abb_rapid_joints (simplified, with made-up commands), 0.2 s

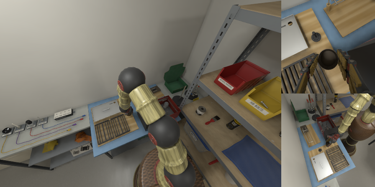R joints -18 38 18 109 72 -14 141, 614 127 118, 38 -12 -92, -28 -96 0, 57. Torso joints 412. Base. Camera 55 172 1050, 62 -19 -76, -29 -96 0
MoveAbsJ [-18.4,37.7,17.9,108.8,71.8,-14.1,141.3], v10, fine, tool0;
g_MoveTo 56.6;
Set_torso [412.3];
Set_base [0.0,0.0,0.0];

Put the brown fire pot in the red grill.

MoveAbsJ [-16.3,31.3,14.9,114.9,71.0,-10.9,132.3], v300, fine, tool0;
g_MoveTo 46.0;
Set_base [0.2,-0.1,0.0];
